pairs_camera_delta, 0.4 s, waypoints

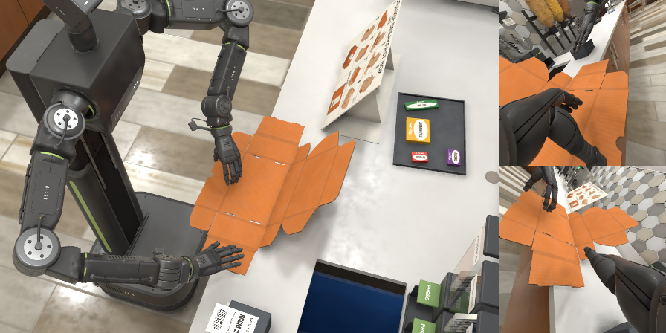R -101 274 1476, 15 49 86, 82 -54 17, 24, tips 46 87 62, 22 118 84, 3 129 86, -15 123 81, -33 103 71. L -83 13 1674, -10 66 74, -44 -70 57, 81, tips 13 11 103, 18 -89 104, 3 -90 105, -11 -90 102, -24 -88 86. Base. Camera 2323, -3 -56 -83

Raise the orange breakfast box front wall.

R: position x=-115 y=-42 z=+54 rotation rx=-5.7 ry=-4.3 rz=+12.4 grip=-1 index index_x=+0 index_y=+2 index_z=-3 middle middle_x=+0 middle_y=+1 middle_z=+0 ring ring_x=+0 ring_y=+1 ring_z=-1 little little_x=+0 little_y=+0 little_z=+0 | L: position x=+85 y=+5 z=+4 rotation rx=+2.7 ry=+19.1 rz=+16.0 thumb thumb_x=+0 thumb_y=-1 thumb_z=+0 index index_x=+0 index_y=+0 index_z=+0 middle middle_x=+0 middle_y=+0 middle_z=+0 ring ring_x=+0 ring_y=+0 ring_z=+0 | base forward=+0 left=+0 turn_left=+0.0
